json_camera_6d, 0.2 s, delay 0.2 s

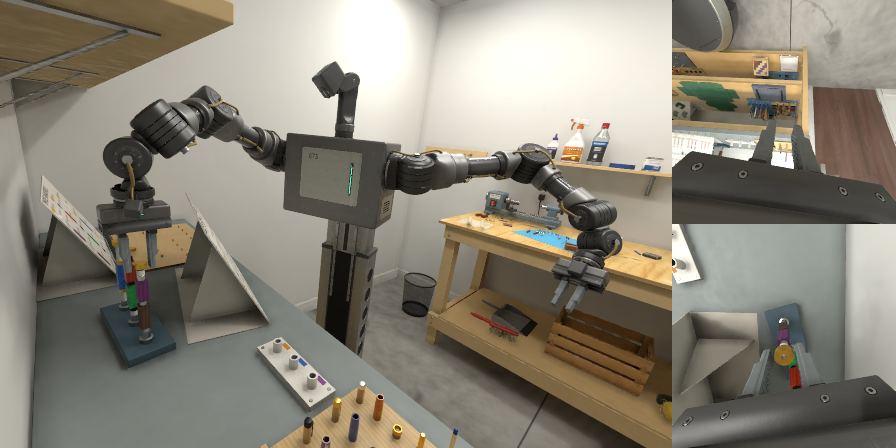R -391 78 604, -9 96 28, -71 13 -70, 31. L 598 212 798, -61 77 -18, 52 22 -83, 22. Base. Camera 1341, 9 -96 -28
{"right": {"position": [-0.391, 0.078, 0.604], "rotation": [0.702, 0.260, -0.663, -0.706, 0.131, -0.697], "gripper": 0.031}, "left": {"position": [0.598, 0.212, 0.798], "rotation": [0.597, 0.602, 0.530, 0.515, 0.219, -0.829], "gripper": 0.022}, "base": [0.000, 0.000, 0.000]}

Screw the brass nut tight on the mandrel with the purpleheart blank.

{"right": {"position": [-0.391, 0.078, 0.603], "rotation": [0.993, 0.109, -0.037, -0.066, 0.269, -0.961], "gripper": 0.016}, "left": {"position": [0.598, 0.212, 0.798], "rotation": [0.598, 0.602, 0.530, 0.515, 0.218, -0.829], "gripper": 0.022}, "base": [0.000, 0.000, 0.000]}
